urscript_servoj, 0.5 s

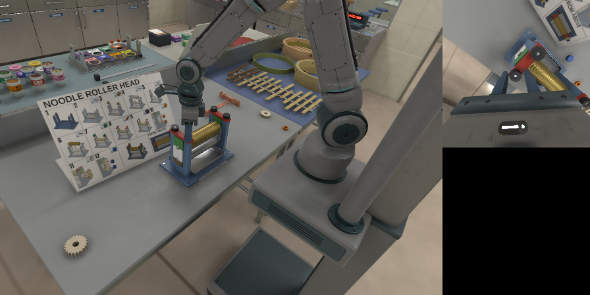R joints -35 24 -6 120 5 36 159, 430 209 193, 0 0 -100, 72 -70 0, 36. Torso joints 595. Base. Camera -50 713 717, 44 -64 -63, -76 -64 12
servoj([-0.6038, 0.4197, -0.1066, 2.0975, 0.0805, 0.6260, 2.7805])
rq_move(172)
set_torso([0.595])
set_base([0.000, 0.000, 0.0000])

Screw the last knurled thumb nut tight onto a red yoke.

servoj([-0.4963, 0.4187, 0.0234, 2.0973, -0.0136, 0.6240, 2.3008])
set_base([0.000, 0.000, 0.0004])
